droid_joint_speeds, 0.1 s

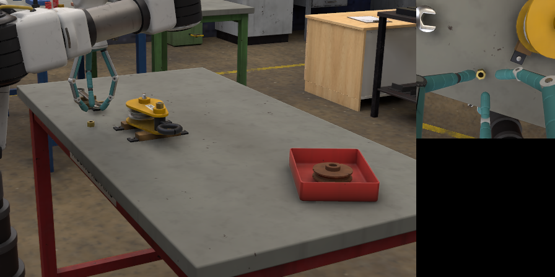R joints 105 -16 -89 88 -82 89 15, 293 272 57, 0 0 -100, -2 -100 0, 35, tips 0 -24 199, 21 12 200, -21 11 200. Torso joints 261. Base. Camera 35 -1388 516, 31 90 -31, 95 -32 1

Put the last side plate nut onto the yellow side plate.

[-0.04, -0.03, -0.03, -0.01, -0.03, -0.02, -0.28, 0.81, 0.000, 0.000, 0.000, 0.000, 0.000, 0.000, 0.000, 0.000, 0.000, 0.000, 0.000, 0.000, 0.00]
